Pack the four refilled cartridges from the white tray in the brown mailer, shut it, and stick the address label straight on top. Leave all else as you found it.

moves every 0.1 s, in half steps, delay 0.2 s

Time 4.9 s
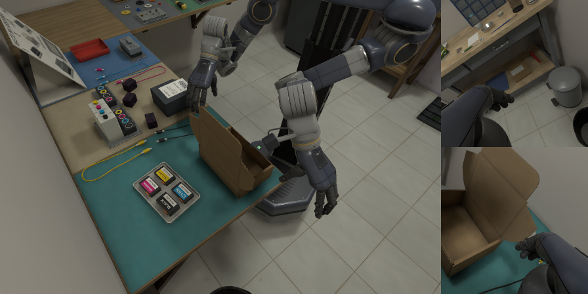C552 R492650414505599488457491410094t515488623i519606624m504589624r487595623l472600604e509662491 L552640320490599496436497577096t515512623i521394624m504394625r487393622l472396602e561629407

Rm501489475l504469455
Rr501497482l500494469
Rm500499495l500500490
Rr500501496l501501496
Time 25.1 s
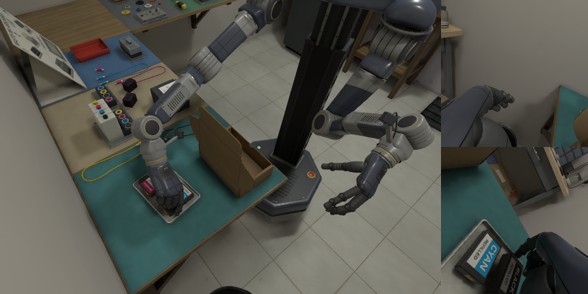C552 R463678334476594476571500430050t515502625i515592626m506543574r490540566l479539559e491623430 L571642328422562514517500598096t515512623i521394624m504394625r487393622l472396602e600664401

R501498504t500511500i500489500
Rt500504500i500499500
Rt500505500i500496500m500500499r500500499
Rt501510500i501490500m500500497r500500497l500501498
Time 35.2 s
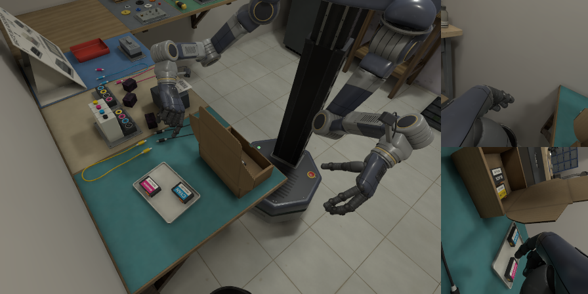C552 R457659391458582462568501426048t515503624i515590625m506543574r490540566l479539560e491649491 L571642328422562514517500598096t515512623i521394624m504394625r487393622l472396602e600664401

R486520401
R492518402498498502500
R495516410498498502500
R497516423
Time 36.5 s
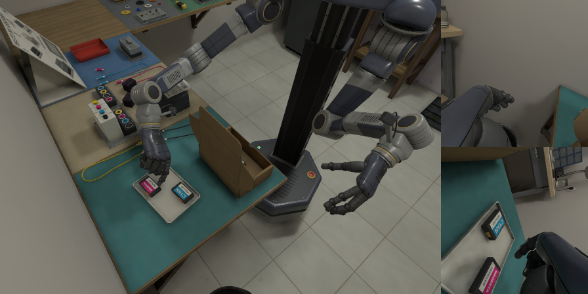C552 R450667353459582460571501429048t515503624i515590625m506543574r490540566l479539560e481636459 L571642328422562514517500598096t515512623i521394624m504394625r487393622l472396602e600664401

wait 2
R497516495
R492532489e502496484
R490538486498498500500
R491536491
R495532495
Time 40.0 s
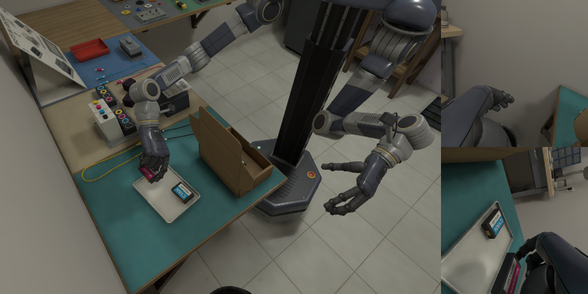C552 R450665357459582459571500429040t515508624i515584625m506544564r490542556l478541551e481636460 L571642328422561514517500598096t515512623i521394624m504394625r487393622l472396602e600664401

R517484602
R522484600502502500500e525528576
R530484597502504500500e532528571
R541484595e541530565
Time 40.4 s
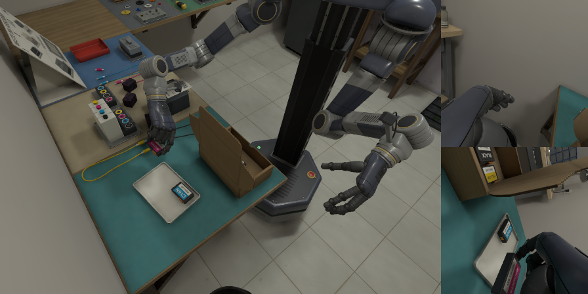C552 R453661379458582460569500428041t515508624i515584625m506545563r490543556l478542551e484643479 L571642328422562514517500598096t515512623i521394624m504394625r487393622l472396602e600664401

R552484589500502498500e550534558
R563486580500502498500e557534549
R577488568500504498500e563536538
R587490553502504500500e565536526
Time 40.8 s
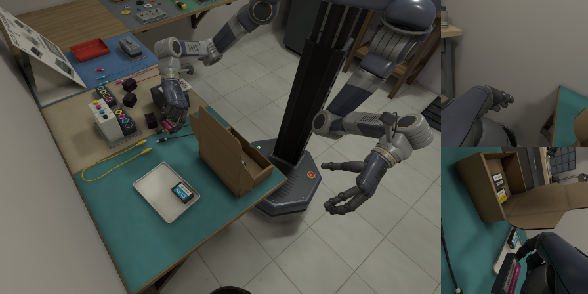C552 R462658399458582461567500426041t515508624i515584625m506545563r490543556l478542551e493650493 L571642328422562514517500598096t515512623i521394624m504394625r487393622l472396602e600664401

R595492524502504500500e556532506
R598496492e542526488
R591500461500504498500e516518472
R580504437500504498500e492508460
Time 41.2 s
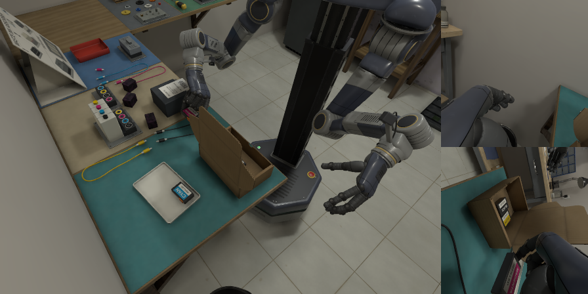C552 R481655407456581462565500424041t515508624i515584625m506545563r490543556l478542551e507658499 L571642328422562514517500598096t515512623i521394624m504394625r487393622l472396602e600664401

R570506425t502518499
R564504421500502500500
R563504418500504500500
R563504418
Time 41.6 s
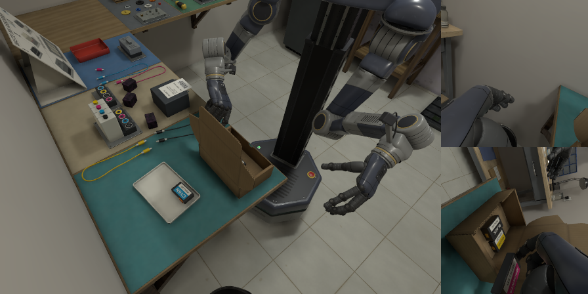C552 R499657391455582464563500422041t516508625i515584625m506545563r490543556l478542551e505660488 L571642328422562514517500598096t515512623i521394624m504394625r487393622l472396602e600664401

R557506428498502500500
R548504438498502500500
R535502453
R525502467
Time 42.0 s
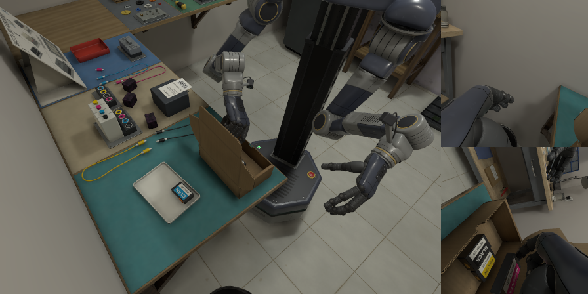C552 R510658377455582465561500421041t516508625i515584625m506545563r490543556l478542551e500658476 L571642328422562514517500598096t515512623i521394624m504394625r487393622l472396602e600664401

R515500484
hold
R500498502
hold
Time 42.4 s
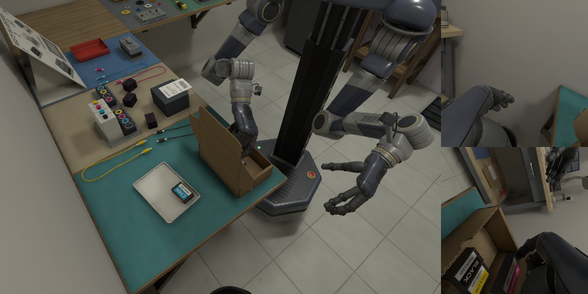C552 R515658370455582465561500421041t516508625i515584625m506545563r490543556l478542551e499656468 L571642328422562514517500598096t515512623i521394624m504394625r487393622l472396602e600664401

hold
hold
R500500502500502500500
hold
hold
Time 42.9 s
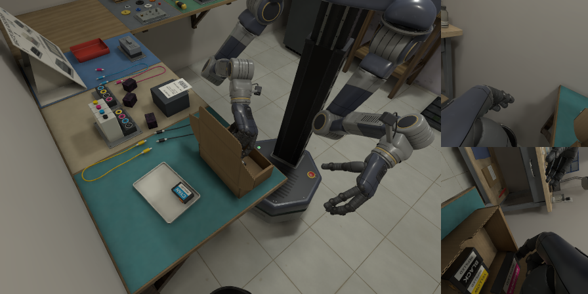C552 R514658371455582465561500421041t516508625i515584625m506545563r490543556l478542551e499656469 L571642328422562514517500598096t515512623i521394624m504394625r487393622l472396602e600664401

hold
R494514497
R485532492
R478546487
R476552484
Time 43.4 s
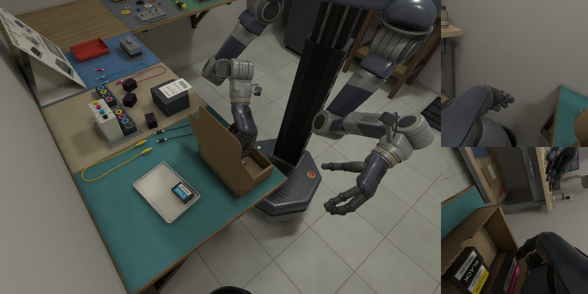C552 R514660370455582465561500420041t516508625i515584625m506545563r490543556l478542551e499657469 L571642328422562514517500598096t515512623i521394624m504394625r487393622l472396602e600664401

R482550487500500502500e508506513
R487542492
R494532497
R500524500t500514499i501487499
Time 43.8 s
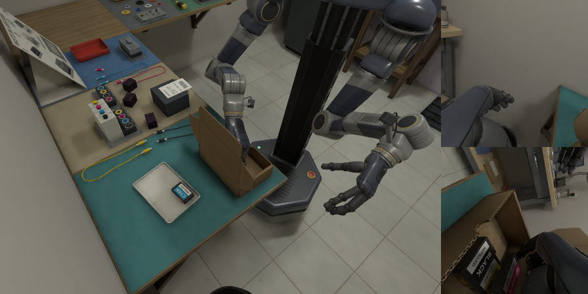C552 R509671367454582465560500420041t516508625i515584625m506545563r490543556l478542551e502659472 L571642328422562514517500598096t515512623i521394624m504394625r487393622l472396602e600664401

R502512500t500505500i500496500
Rt500499500i500501500
Rt500498500i500502500
Rt500497500i500503500
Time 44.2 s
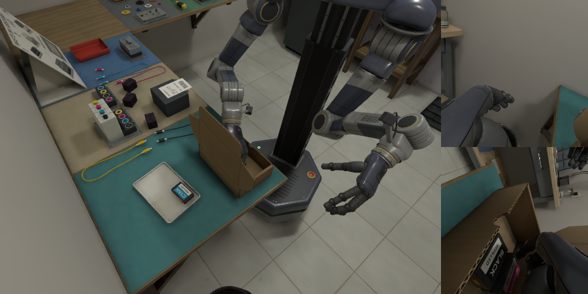C552 R508676366454582465560500420042t516508625i515584625m506545563r490543556l478542551e504660474 L571642328422562514517500598096t515512623i521394624m504394625r487393622l472396602e600664401

Rt500496500i500504500
Ri500504500m500499505r500498504l501498502
Rm500498507r500499503l501497503
Rt499500500m500498508r500498507l500498505
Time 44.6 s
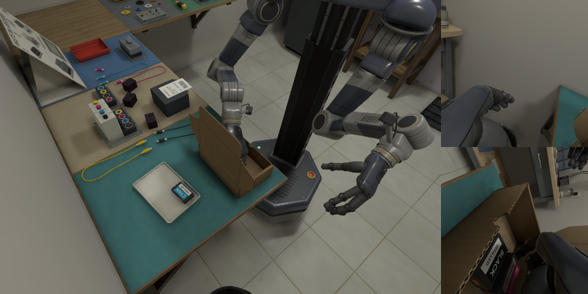C552 R508676366454582465560500420047t516504625i515588625m506545563r490543556l478542551e504660474 L571642328422562514517500598096t515512623i521394624m504394625r487393622l472396602e600664401

Rm500500506r500499504
Rl500500502
Rm500500502r500500502l501500502
hold
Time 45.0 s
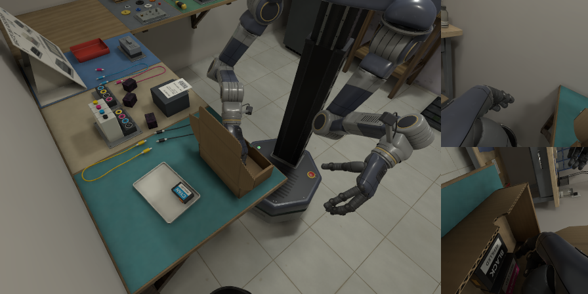C552 R508676366454582465560500420049t515503625i515590625m506543572r490541562l478539556e504660474 L571642328422562514517500598096t515512623i521394624m504394625r487393622l472396602e600664401

R501496504m500500501r500500502l501500502
R507480507r500500502l500500502
R514460512
R521436519r500499501
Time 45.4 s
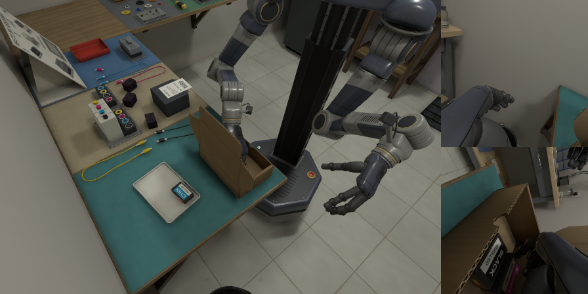C552 R508675367454582465560500420049t515503625i515590625m506543574r490541564l479539558e504660474 L571642328422562514517500598096t515512623i521394624m504394625r487393622l472396602e600664401

R522424530502500498500
R501426549507498491500
R474436565512498486500
R452452576515498482500
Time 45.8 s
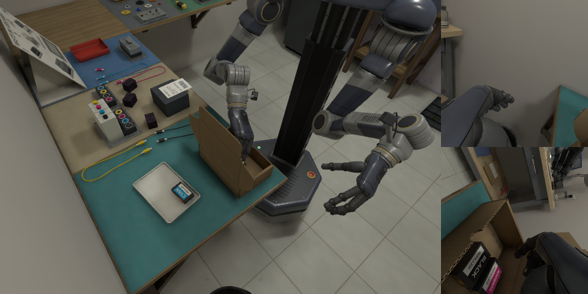C552 R512662372455583466561500421049t515503625i515590625m506544574r490540566l478539559e501658472 L572642328422561514517500598096t515512623i521394624m504394625r487393622l472396602e600664401

R442466578517496478500
R436470579517496478500
R433472581519498479500e468472538
R433472581520498477500e466468535
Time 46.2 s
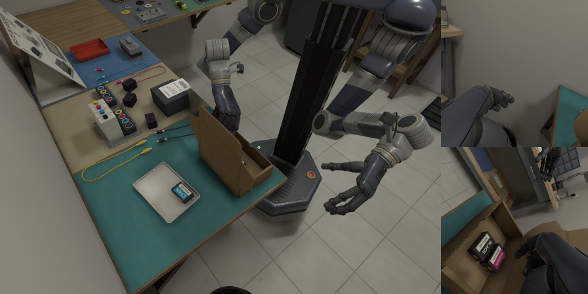C552 R502652388468591475563500422049t515503625i515590625m506544574r490540566l478539559e495654476 L571642328422561514517500598096t515512623i521394624m504394625r487393622l472396602e600664401

R432472577520498477500e469468530
R422476563517496478500e464460523
R411482543515496482500e452442525
R406490508512496486500e451438505
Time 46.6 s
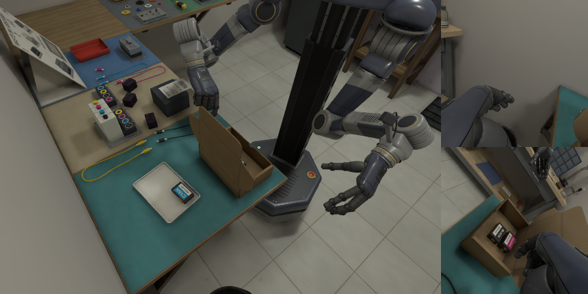C552 R488647405484598487564500423049t515503625i515590625m506544574r490540566l478539559e488648484 L571642328422562514517500598096t515512623i521394624m504394625r487393622l472396602e600664401

R407500474507498491500e457444475
R417510445503498496500
R432516429500498500500
R456522417500496502500
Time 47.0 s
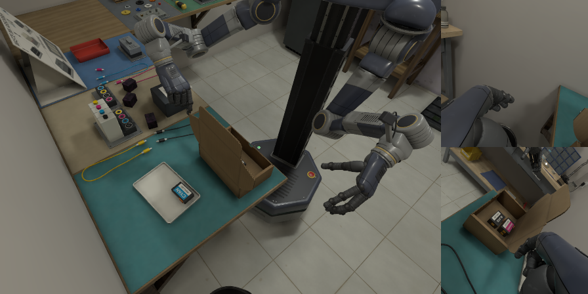C552 R468646404494600494566499425049t515503625i515590625m506544574r490540566l478539559e479636484 L571642328422562514517500598096t515512623i521394624m504394625r487393622l472396602e600663401

R479528408
R502532403499498504500
R520534404499498504500
R532536406500496502500
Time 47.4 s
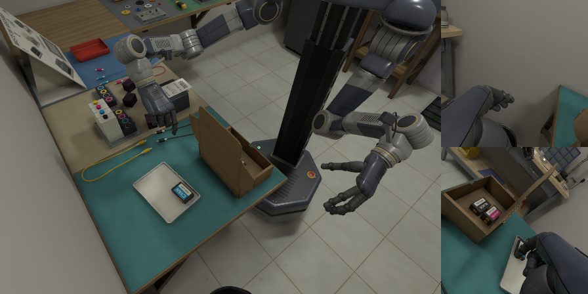C552 R460652383495600494568500427049t515503625i515590625m506544574r490540566l478539559e475628466 L571642328422562514517500598096t515512623i521394624m504394625r487393622l472396602e600664401

R536538408
R538536409498498502500
R538534411498498502500
R536532418500498502500
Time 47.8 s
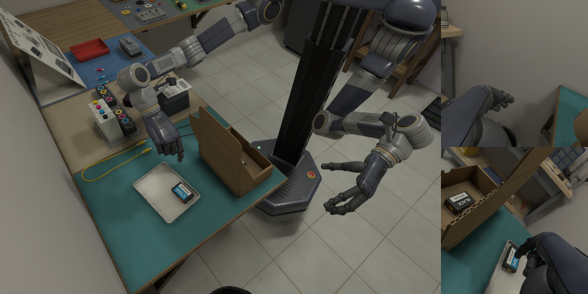C552 R465659365495600495570500428049t515503625i515590625m506544574r490540566l478539559e477626454 L571642328422562514517500598096t515512623i521394624m504394625r487393622l472396602e600664401

R533528430500498502500
R524520449
R515514466
R509506483
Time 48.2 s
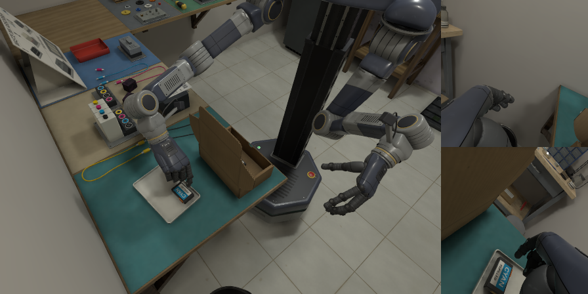C552 R472665348494600495571500430049t515503625i515590625m506544574r490540566l478539559e484623438 L571642328422562514517500598096t515512623i521394624m504394625r487393622l472396602e600664401

hold
hold
hold
R502518502
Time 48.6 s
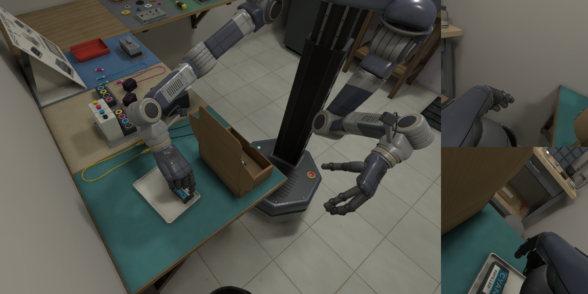C552 R473667345494600494571500430049t515503625i515590625m506544574r490540566l478539559e486621433 L571642328422562514517500598096t515512623i521394624m504394625r487393622l472396602e600664401

R500536500498498500500
R500542500
R500538500
R500532500
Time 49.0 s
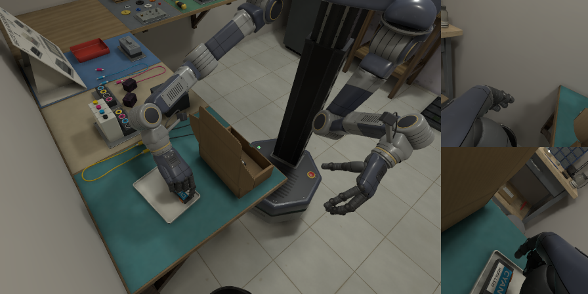C552 R473672344494600493572500430049t515503625i515590625m506544574r490540566l478539559e487622433 L571642328422562514517500598096t515512623i521394624m504394625r487393622l472396602e600664401

R502524502
R501514504
R499506506
R499504504
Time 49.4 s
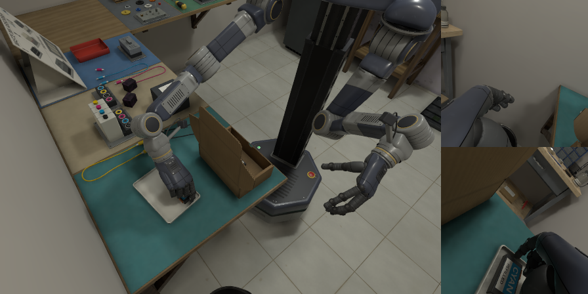C552 R473679344494600493572500430049t515503625i515590625m506544574r490540566l478539559e489624431 L571642328422562514517500598096t515512623i521394624m504394625r487393622l472396602e600664401

R501508504
hold
hold
hold
